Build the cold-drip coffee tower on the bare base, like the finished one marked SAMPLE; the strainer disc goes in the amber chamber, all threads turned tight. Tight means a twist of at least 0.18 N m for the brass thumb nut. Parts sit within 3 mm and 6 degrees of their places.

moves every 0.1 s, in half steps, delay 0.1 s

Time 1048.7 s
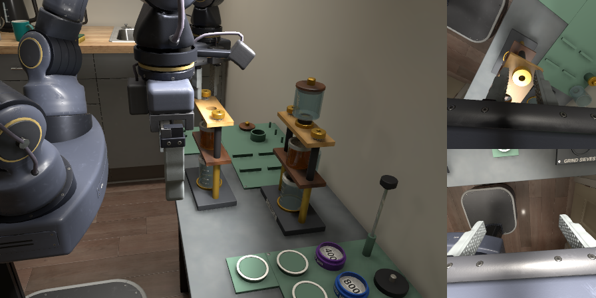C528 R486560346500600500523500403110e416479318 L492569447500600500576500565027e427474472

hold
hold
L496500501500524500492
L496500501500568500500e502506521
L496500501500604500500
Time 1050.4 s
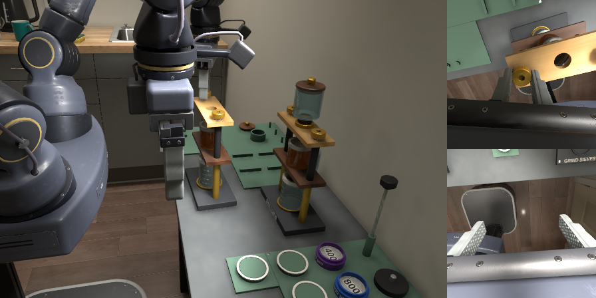C528 R485560346500600500523500403110e416479318 L491569447499600501471500404026e432480487

L503500497498616499500
L501500496498618499500
L501500496498618499500
L501500496498618499500e513520529
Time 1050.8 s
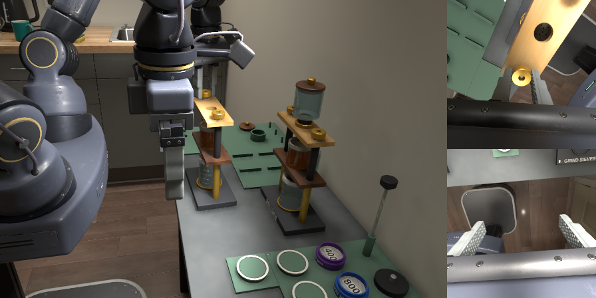C528 R486560346500600500523500403110e416479318 L491569448500600501406500465026e433483492

L499500496498618499500
L499500496498618499500
L499500496498620499500
L497500495500618500500
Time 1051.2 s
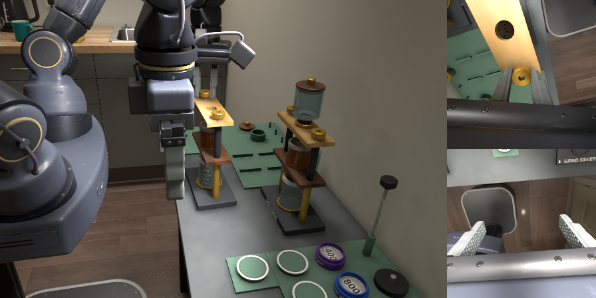C528 R486560346500600500523500403110e416479318 L492569448500600501406500535026e436487497

L497500495499618502500e518528526
L497500495499616502500
L497500497499618502500
L495500496500618500500
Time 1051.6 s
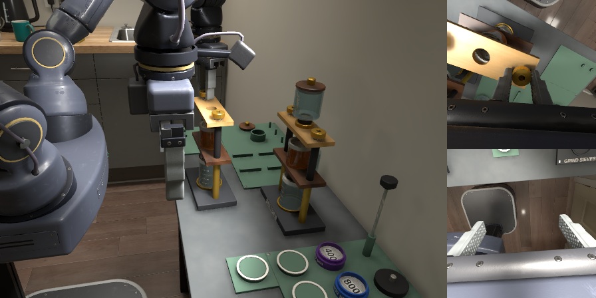C528 R486560346500600500523500403110e416479318 L492569447500600500463500593026e439492502

L495500496500616500500e520534526
L494500498499592502500
L496500499499550502500
hold
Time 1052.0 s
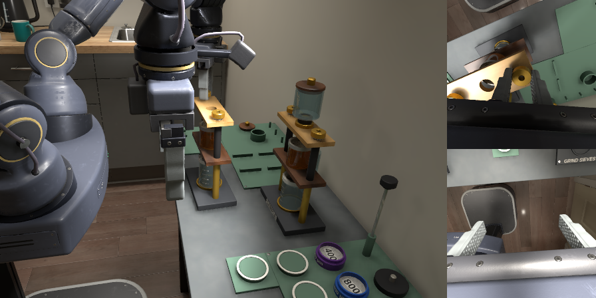C528 R486560346500600500523500403110e416479318 L492569447501600500532500595026e441497506

hold
hold
L496500499500500500510
hold
hold
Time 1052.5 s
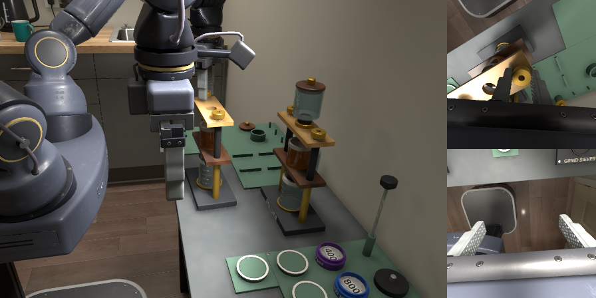C528 R486560346500600500523500403110e416479318 L492569447501600500534500594032e441497506

hold
L498498501500474500500
L498498501500432500500
L498498499500398500500
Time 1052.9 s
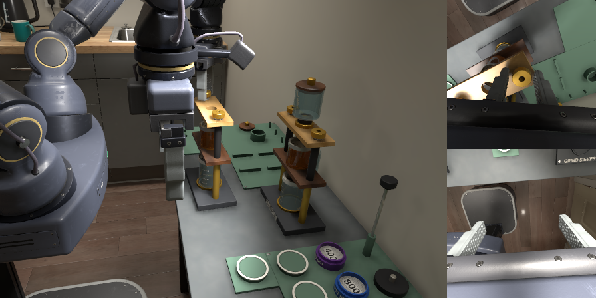C528 R486560346500600500523500403110e416479318 L491569447500600500505500600036e440495504

L498498499500384500500
L498498499500384500500
L498498501500384500500
L498498501500384500500
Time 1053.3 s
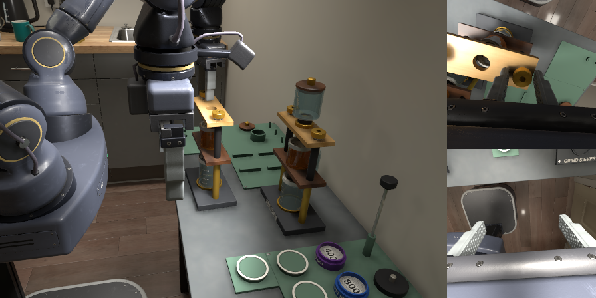C528 R486560346500600500523500403110e416479318 L491569447500600500438500579036e437489499

L498498499500382500500e489482480
L498500499500384500500
L498500501500382500500
L498498501501384498500
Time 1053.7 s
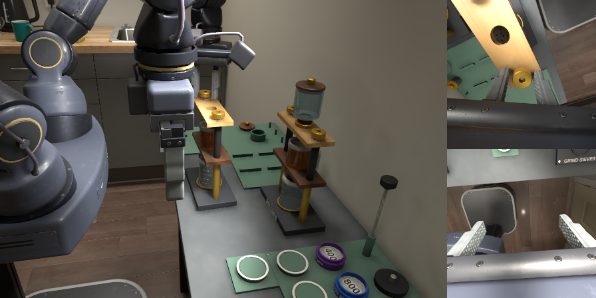C528 R486560346500600500523500403110e416479318 L492569447500600500400500507036e435485494

L496498499501386498500
L498498499500382500500
L498500501498382499500
L499500502498384499500
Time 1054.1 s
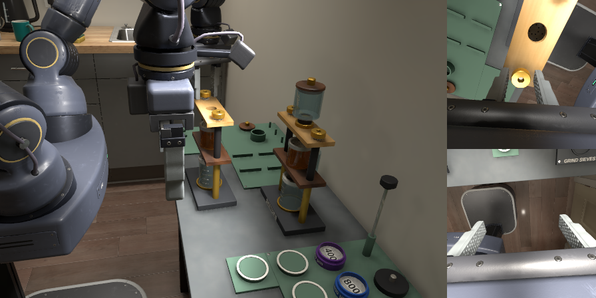C528 R486560346500600500523500403110e416479318 L492569447500600500427500432036e433481489

L498498501500384500500
L498498499500382500500e497490482
L498498499500384500500
L496500499500384500500
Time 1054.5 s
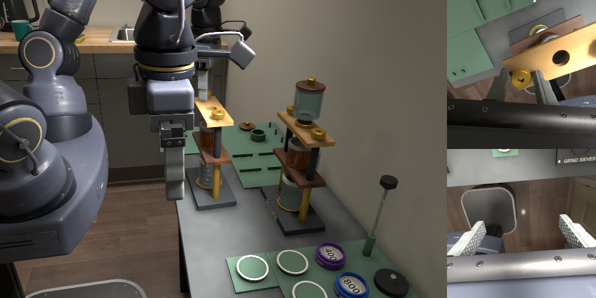C528 R486560346500600500523500403110e416479318 L492569447500600500500500400036e431479486

L498498501500382500500
L498498501500382500500
L498498501500384500500
L498500499500384500500
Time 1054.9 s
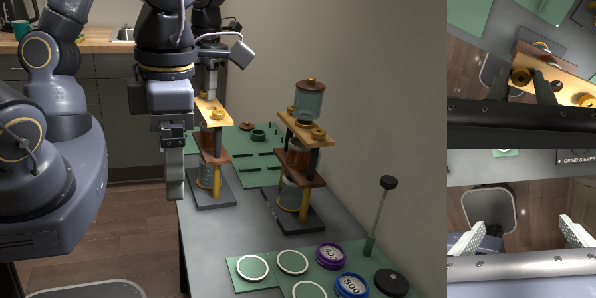C528 R486560346500600500523500403110e416479318 L492569447500600500574500432036e430477481

L498500499500384500500
L498498501501382498500
L498498501501384498500
L498498501500382500500
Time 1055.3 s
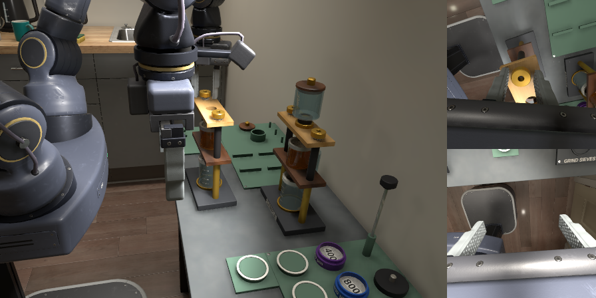C528 R486560346500600500523500403110e416479318 L491569447500600500598500518036e428475476

L498500499500382500500e496496484
L498500499500410500500
L498500501500452500500
L498498501
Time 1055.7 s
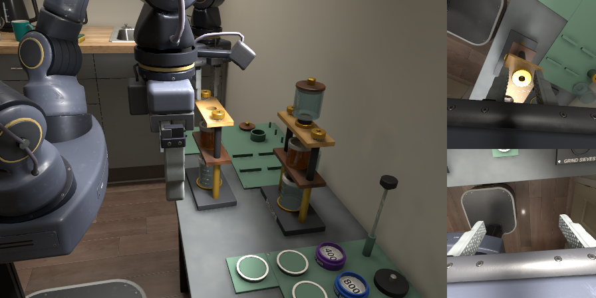C528 R486560346500600500523500403110e416479318 L492569447500600500577500564036e428474473

hold
hold
L498498501501500498484
hold
hold
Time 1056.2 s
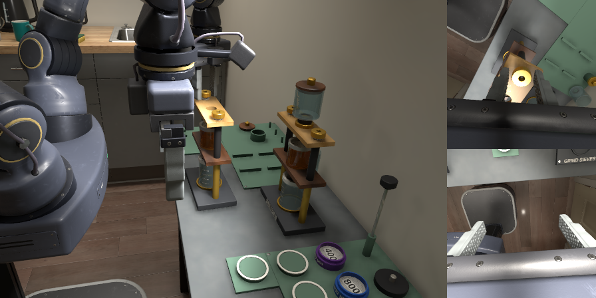C528 R486560346500600500523500403110e416479318 L492569447500600500576499565036e427474473

hold
hold
hold
L498500499500524500500
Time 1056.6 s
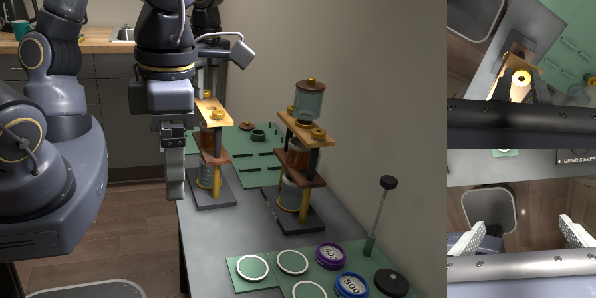C528 R486560346500600500523500403110e416479318 L492569447500600500576499565027e427474473

L498500499500568500492
L498500499500604500500
L498500499500618500500
L498500499499618502500
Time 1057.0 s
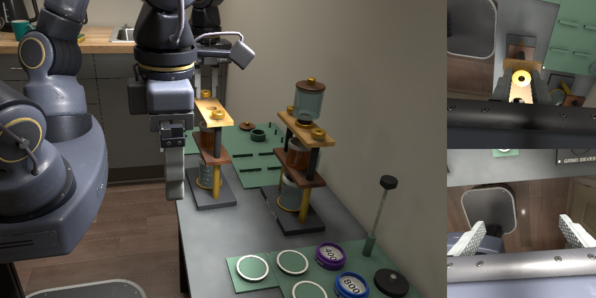C528 R486560346500600500523500403110e416479318 L491569447500600500599500510027e428475476

L498500499500618500500
L498500499500616500500
L500498500500616500500
L500498500500616500500
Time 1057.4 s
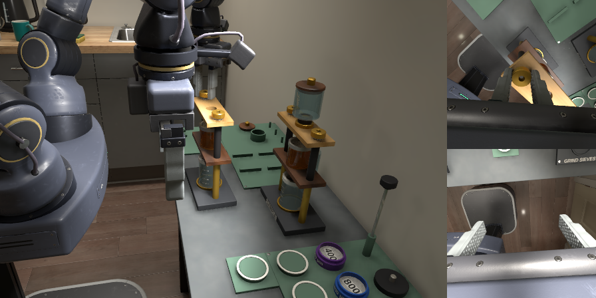C528 R486560346500600500523500403110e416479318 L491569447500600500575500434027e429477481

L500498500500618500500
L500498500500618500500e511514526
L500500500500614500500
L500500500500618500500
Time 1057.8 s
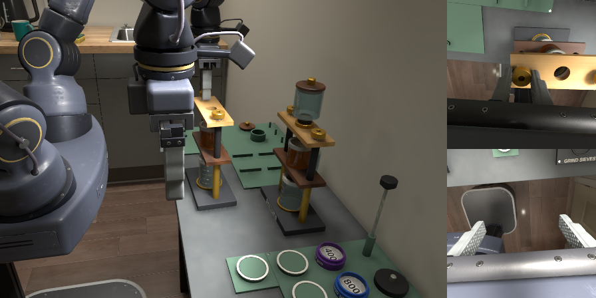C528 R486560346500600500523500403110e416479318 L491569447500600500503500400027e431479486

L501500498500620500500
L501500498500618500500
L501500498501616498500
L501500498501618498500
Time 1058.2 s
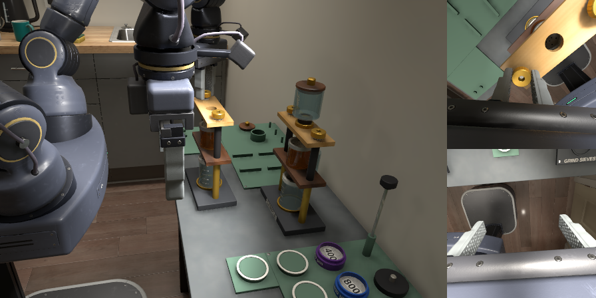C528 R486560346500600500523500403110e416479318 L491569447500600500421500439027e433481490

L501500498500618500500e513518527
L499500498500614500500
L499500498498616499500
L499500498498618499500
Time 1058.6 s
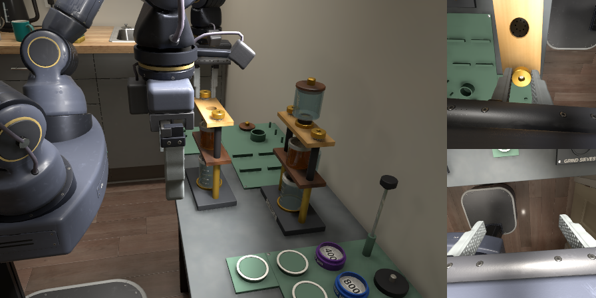C528 R486560346500600500523500403110e416479318 L491569447500600500400500506027e435485495

L499500498500616500500
L499500498500618500500e515526527
L499500498500618500500
L497500497500618500500
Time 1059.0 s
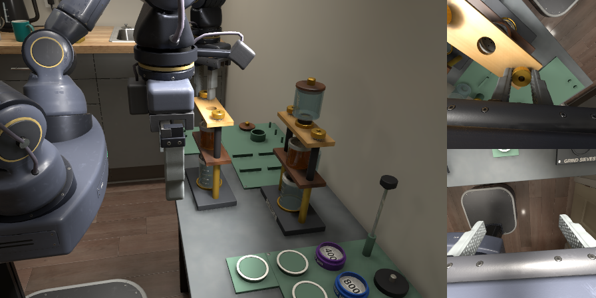C528 R486560346500600500523500403110e416479318 L492570447500600500444500583027e437490499

L497500497500618500500
L497500497499618502500
L497500497499620502500e520536526
L496500499500592500500
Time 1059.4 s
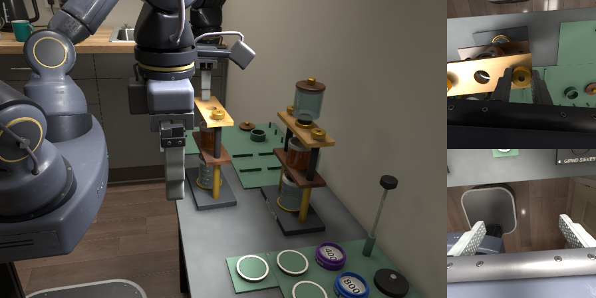C528 R486560346500600500523500403110e416479318 L492570447500600500513500599027e440495504

L496500499500548500500
hold
L498500499500502500500
hold
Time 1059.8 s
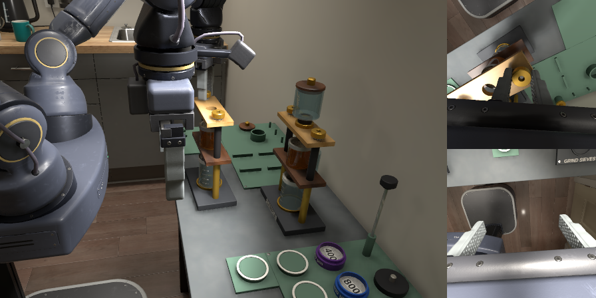C528 R486560346500600500523500403110e416479318 L492570447500600500534500594027e441497505

hold
L498500499500498500510
L496500499500498500509
hold
hold
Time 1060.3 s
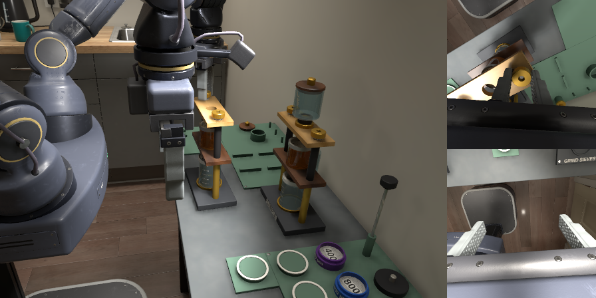C528 R486560346500600500523500403110e416479318 L492570447500600500534500594027e441497505

hold
hold
L499498502500476500500
L499498502500432500500
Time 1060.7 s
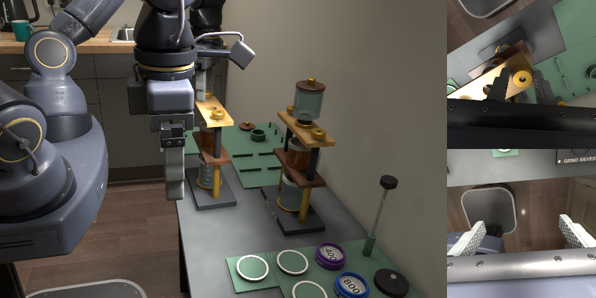C528 R486560346500600500523500403110e416479318 L491570447500600500533500594036e441497505

L498498499500398500500
L496498499500386500500
L498498501500384500500e487476480
L498498501500384500500
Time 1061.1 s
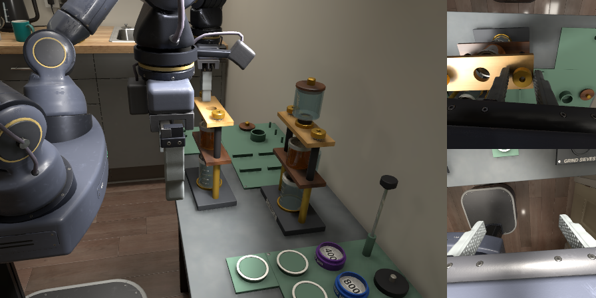C528 R486560346500600500523500403110e416479318 L491570447500600500464500593036e438491501

L498498499500384500500
L498498499501382498500
L498498499501382498500
L498500501500384500500
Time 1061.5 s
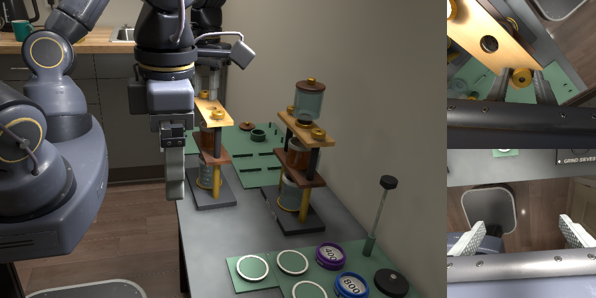C528 R486560346500600500523500403110e416479318 L492570447500600500404500527036e435486495

L498500501500384500500
L498498501500384500500e492486483
L498498499500386500500
L498500501500384500500
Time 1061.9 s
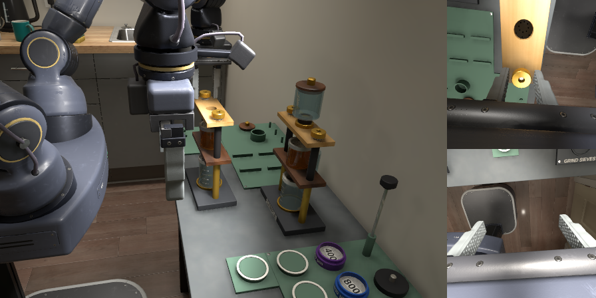C528 R486560346500600500523500403110e416479318 L491570447500600500410500457036e434483491

L498498499500382500500
L498498501500382500500
L498498499501386498500
L498500501501382498500
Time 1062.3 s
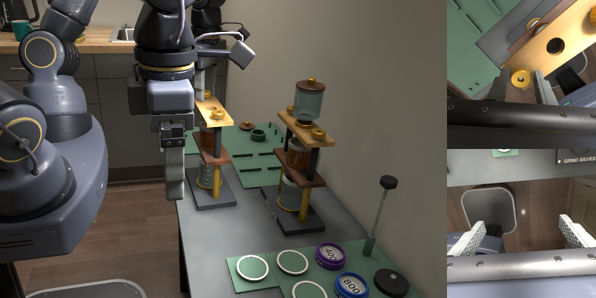C528 R486560346500600500523500403110e416479318 L492570447500600500471500404036e432479486

L498498501500384500500
L498498501498384499500
L498498499498384499500
L498500499500382500500e494492484
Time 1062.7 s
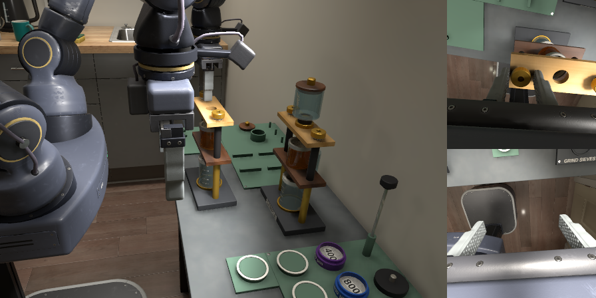C528 R486560346500600500523500403110e416479318 L491570447500600500558500419036e430477482

L498500499500384500500
L498500501500382500500
L498498501500384500500
L498498501500382500500
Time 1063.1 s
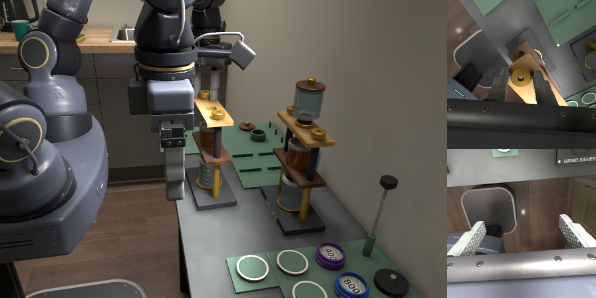C528 R486560346500600500523500403110e416479318 L491570447500600500599500488036e429475477

L498498499500384500500
L498498501500384500500
L498498501500408500500
L498500501501452498500
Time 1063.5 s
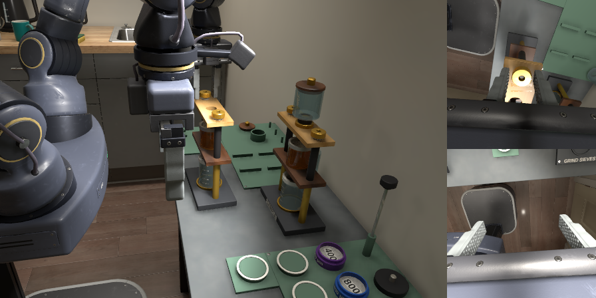C528 R486560346500600500523500403110e416479318 L491569447500600500580500560036e427474473

L498500501501486498500
hold
L498498501
L498498501500500500485
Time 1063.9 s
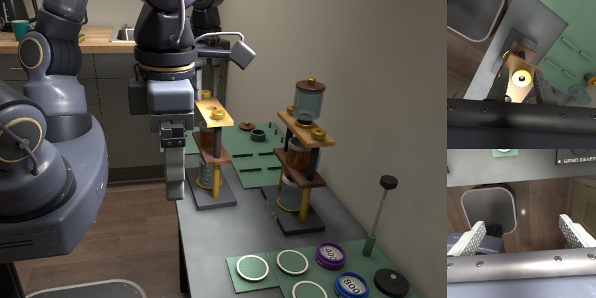C528 R486560346500600500523500403110e416479318 L492570447500600500576500565036e427474472

hold
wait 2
L498500499
hold
L498500499500526500492
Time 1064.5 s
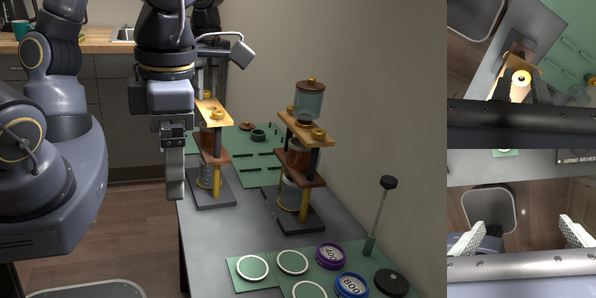C528 R486560346500600500523500403110e416479318 L492570447500600500576500565027e427474472

L498500499500568500500
L498500499500604500500
L498500499500616500500e508510529
L498500499500616500500
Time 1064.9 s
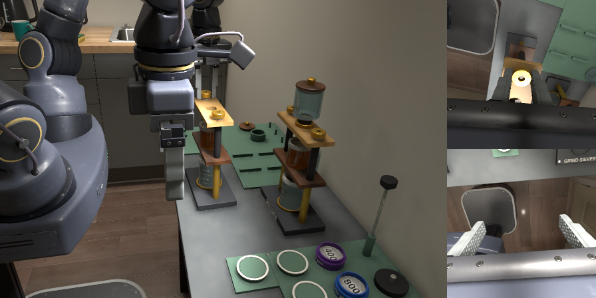C528 R486560346500600500523500403110e416479318 L491570447500600500598500520026e428475476

L498500499500618500500
L498500499500618500500
L500500500500618500500
L500500500500618500500
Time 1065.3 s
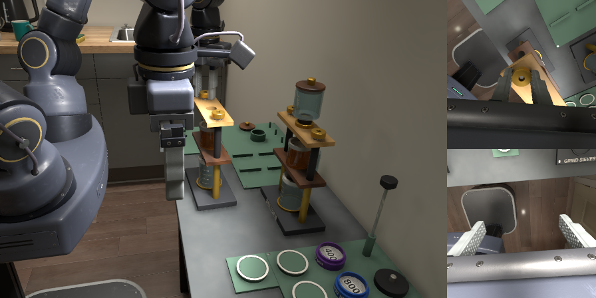C528 R486560346500600500523500403110e416479318 L491570447500600500575500434026e429477481

L500500500500620500500
L500500500500616500500
L500500500500618500500
L500500500500618500500
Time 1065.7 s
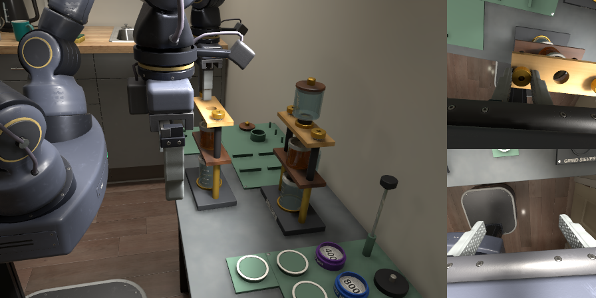C528 R486560346500600500523500403110e416479318 L491570447500600500512500401026e431479485

L501500498500616500500e511516526
L501500498500618500500
L501500498500618500500
L501500498501616498500
